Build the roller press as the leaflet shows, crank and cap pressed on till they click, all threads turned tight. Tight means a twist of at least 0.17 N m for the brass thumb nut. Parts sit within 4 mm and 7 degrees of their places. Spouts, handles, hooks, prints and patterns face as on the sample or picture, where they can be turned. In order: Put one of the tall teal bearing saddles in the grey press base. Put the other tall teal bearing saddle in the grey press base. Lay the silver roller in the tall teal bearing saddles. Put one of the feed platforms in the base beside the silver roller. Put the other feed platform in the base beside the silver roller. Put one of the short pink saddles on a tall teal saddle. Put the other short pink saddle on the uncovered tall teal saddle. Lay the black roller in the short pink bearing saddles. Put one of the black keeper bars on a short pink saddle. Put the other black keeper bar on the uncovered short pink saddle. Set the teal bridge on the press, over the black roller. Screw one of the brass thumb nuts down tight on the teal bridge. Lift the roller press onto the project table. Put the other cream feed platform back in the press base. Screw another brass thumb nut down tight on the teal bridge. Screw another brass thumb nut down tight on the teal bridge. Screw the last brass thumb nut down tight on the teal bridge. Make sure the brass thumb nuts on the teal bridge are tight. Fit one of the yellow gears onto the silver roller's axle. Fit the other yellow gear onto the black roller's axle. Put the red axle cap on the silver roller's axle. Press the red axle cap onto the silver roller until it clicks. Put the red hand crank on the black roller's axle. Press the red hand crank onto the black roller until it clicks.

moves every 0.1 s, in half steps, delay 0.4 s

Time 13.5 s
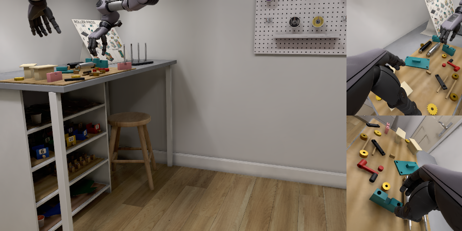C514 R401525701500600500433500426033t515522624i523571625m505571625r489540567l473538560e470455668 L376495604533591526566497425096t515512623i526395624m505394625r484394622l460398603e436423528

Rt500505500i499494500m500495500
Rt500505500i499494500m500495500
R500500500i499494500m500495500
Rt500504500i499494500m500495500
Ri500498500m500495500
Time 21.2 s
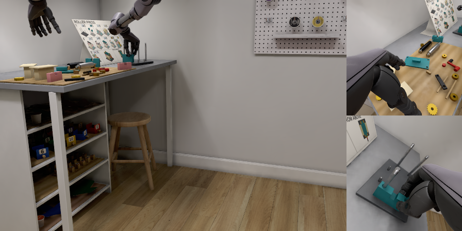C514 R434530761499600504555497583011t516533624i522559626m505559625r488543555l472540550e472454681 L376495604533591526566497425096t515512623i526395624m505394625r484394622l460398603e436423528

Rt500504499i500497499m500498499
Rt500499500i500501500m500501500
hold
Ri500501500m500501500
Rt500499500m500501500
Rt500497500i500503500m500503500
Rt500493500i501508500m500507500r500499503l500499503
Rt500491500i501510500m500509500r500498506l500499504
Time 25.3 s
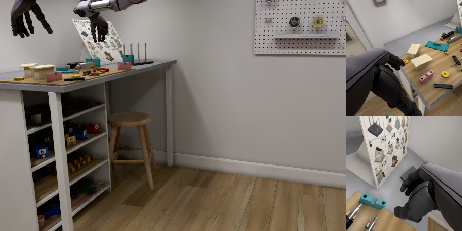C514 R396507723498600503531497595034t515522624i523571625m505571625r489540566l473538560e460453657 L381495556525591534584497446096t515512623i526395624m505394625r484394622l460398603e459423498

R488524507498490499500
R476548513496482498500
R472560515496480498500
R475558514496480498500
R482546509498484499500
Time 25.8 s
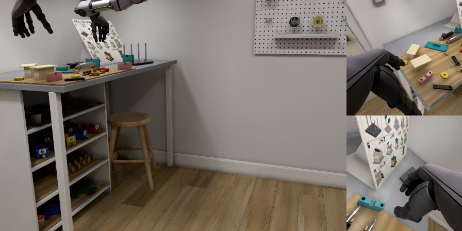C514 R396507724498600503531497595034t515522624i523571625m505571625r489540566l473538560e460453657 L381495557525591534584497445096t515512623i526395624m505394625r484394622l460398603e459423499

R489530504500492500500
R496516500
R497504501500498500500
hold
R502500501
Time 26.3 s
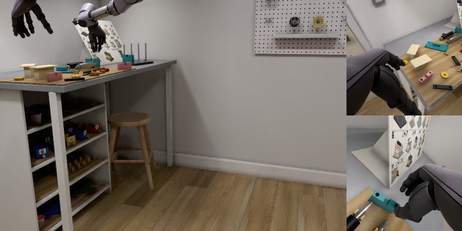C514 R390521727500600500514500599034t515522624i523571625m505571625r489540566l473538560e454454659 L381495557525591534584497445096t515512623i526395624m505394625r484394622l460398603e459423499

hold
hold
hold
R501500503
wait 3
R499516497
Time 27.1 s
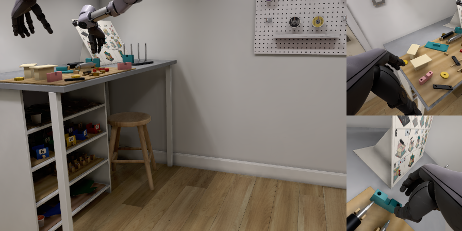C514 R390523727500600500513500599034t515522624i523571625m505571625r489540566l473538560e453454659 L381495557525591534584497445096t515512623i526395624m505394625r484394622l460398603e459423499

R499532497
R500540496
R501536498t500502500m500499500
R501528498t500505500i500496500m500495500
R501520498
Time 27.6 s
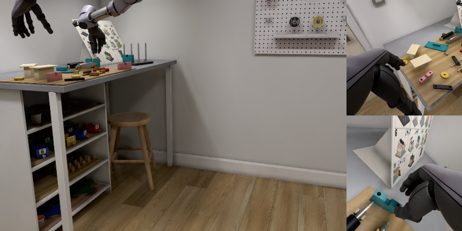C514 R390524728500600500513500599034t515522624i523571625m505571625r489540566l473538560e453454659 L381495557525591534584497445096t515512623i526395624m505394625r484394622l460398603e459423499

Rt500504500m500495500
R500502500t500504500i500497500m500495500
Rt500504500i500497500m500495500
Rt499504500i500497500m500495500
Rt499504500i500496500m500495500
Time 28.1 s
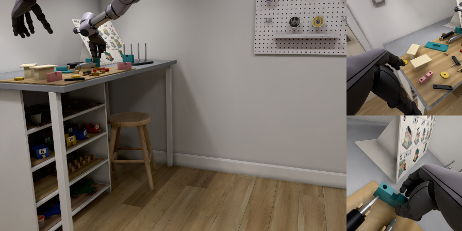C514 R390532727500600500513500599027t515526624i522568625m505567625r489540566l473538560e449454659 L381495557525591534584497445096t515512623i526395624m505394625r484394622l460398603e459423499

Rt500504500m500495500
Rt500499500i500496500m500500499
Ri500496500m500501499
Ri500496500
Rt501510497i500499499m500496499l500500499
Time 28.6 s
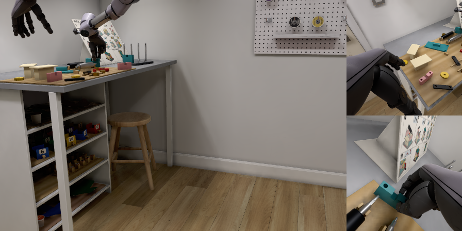C514 R390533727500600500513500599016t515531624i522564625m505560625r489540566l473538560e449454659 L381495557525591534584497445096t515512623i526395624m505394625r484394622l460398603e459423499

Rt502519494i500496498m500492497r500500497l500500497
Rt503524492i499492497m500489496
Rt502521493i499490497r500500497l500500498
Rr500500497l500500498
Rt502519493i499490496m500489495l500500498
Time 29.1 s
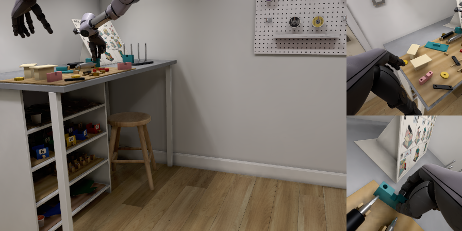C514 R390533727500600500513500599014t515531624i522560625m505560625r489540566l473538559e449454659 L381495557525591534584497445096t515512623i526395624m505394625r484394622l460398603e459423499

R500498500r500500497l500500498
R500480500
R499456502500502500500r500501497l500501498
R498430508
R497414519500504500500
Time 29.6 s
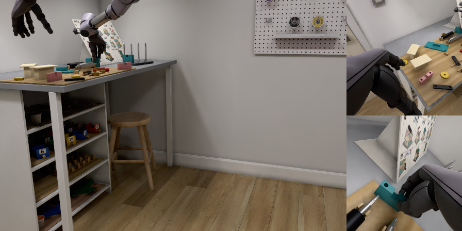C514 R390533727500600500513500599011t515534624i522561625m505559625r489540561l473538555e449454659 L381495557525591534584497445096t515512623i526395624m505394625r484394622l460398603e459423499

R496414540500510500500r500501498l500501498
R491422560500514500500
R488432565498516499500
R489440559498516499500
R492452547500512500500
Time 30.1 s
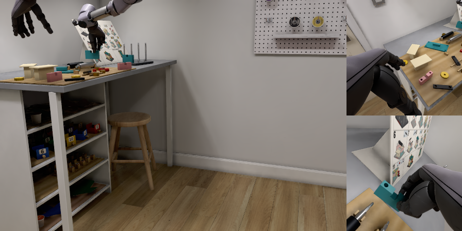C514 R390519729500600500515500599011t515534624i522561625m505559625r488541557l473539553e454453661 L381495557525591534584497445096t515512623i526395624m505394625r484394622l460398603e459423499

R494460539500510500500
R495476529500508500500
R497488521
R499496511501502498500
hold
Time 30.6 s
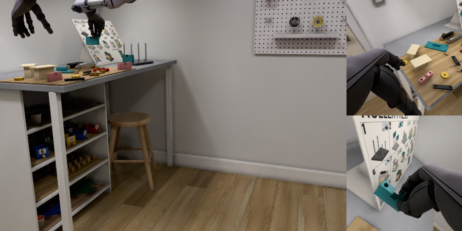C514 R387502744500600500528500596011t515534624i522561625m505559625r488542556l472540551e449450675 L381495557525591534584497445096t515512623i526395624m505394625r484394622l460398603e459423499

hold
hold
B500499499
B499491492
B497478480
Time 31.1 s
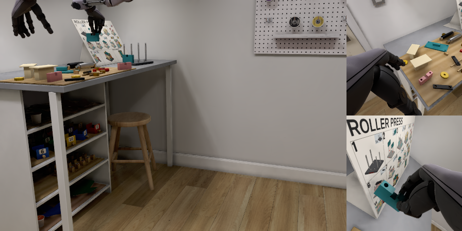C514 R386498748500600500532500595011t515534624i522561625m505559625r488542556l472540551e447448678 L381495557525591534584497445096t515512623i526395624m505394625r484394622l460398603e459423499

R504498506 B495463467
Rt501519493m500488494r500501500l500501500 B493451456
B491445450
B491444449
B491447452
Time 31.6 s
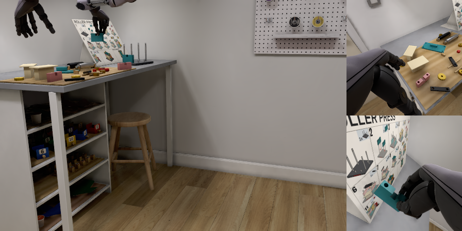C514 R395499755500600500535500593011t515534624i522560625m505559625r488542556l472540551e451449681 L383495564526591533581497442096t515512623i526395624m505394625r484394622l460398603e459423501

B493454458
B495467470
B497483483
hold
hold
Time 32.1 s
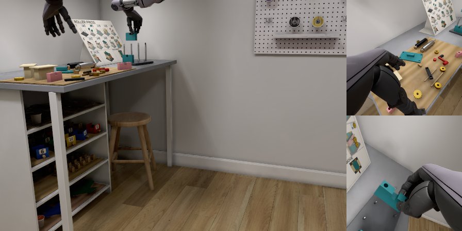C514 R442498785500600500552500586011t515533624i522560625m505559625r488543556l472540551e482448702 L395495600532591527570497428096t515512623i526395624m505394625r484394622l460398603e458423523

hold
hold
hold
hold
R498506499
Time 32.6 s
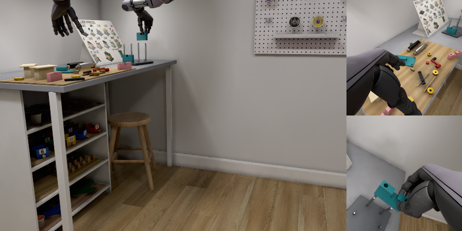C514 R453498789500600499555500583011t515533624i522560625m505559625r488543556l472540551e493448707 L398495606533591526566497425096t515512623i526395624m505394625r484394622l460398603e459423530

R496512500502498501500
hold
R498502499
hold
hold
hold
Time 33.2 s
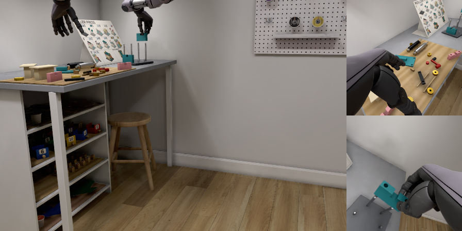C514 R453500790500600500555500584011t515533624i522560625m505559625r488543556l472540551e492449706 L398495607533591526567497425096t515512623i526395624m505394625r484394622l460398603e458423530

hold
R498498499
hold
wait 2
R500502500500496500500
R500506500503490499500
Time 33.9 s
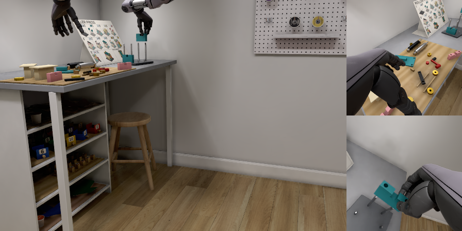C514 R452500789500600500555500584011t515533624i522560625m505559625r488543556l472540551e492449706 L398495607533591526567497425096t515512623i526395624m505394625r484394622l460398603e458423530

R500508500505488498500
R501510498
R500512500502496501500
R502512501
R500512500
R500512500
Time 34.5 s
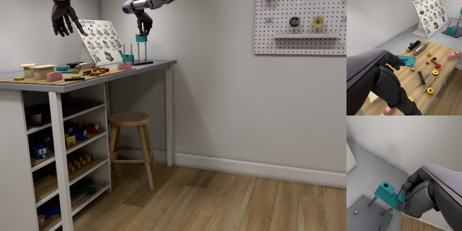C514 R452501789501600503549497587011t515533624i522560625m505559625r488543556l472540551e493449705 L398495607533591526567497425096t515512623i526395624m505394625r484394622l460398603e458423530

R498510499
R500510500
R500512500
R500508500
R500506500
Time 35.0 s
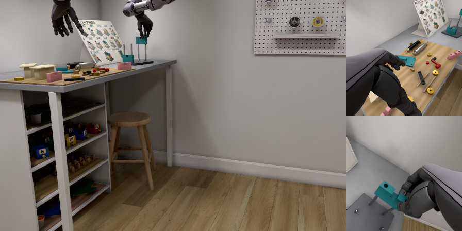C514 R452505790501600503548497588011t515533624i522560625m505559625r488543556l472540551e493450704 L398495607533591526567497425096t515512623i526395624m505394625r484394622l460398603e458423530

hold
hold
hold
R500512500
R500528500
